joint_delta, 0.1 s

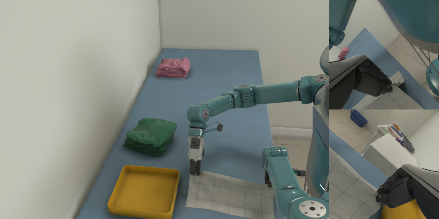R joints 81 26 -68 76 91 -64 -33, 581 -58 105, 1 4 -100, 25 97 4, 0, tips 15 37 124, 21 47 125, 5 47 125. L joints 98 33 -98 128 88 -47 -8, 320 3 104, 0 0 -100, 20 98 0, 0, tips 15 -38 125, 21 -49 125, 4 -49 126. Torso joints 250. Base. Camera 659 904 966, 3 -86 -52, -100 -1 -4

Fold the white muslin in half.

R523495513494515478502500t505534483i497479489m500489494 L528503528506540480506500t505462480i497525487m501513492 B500500500
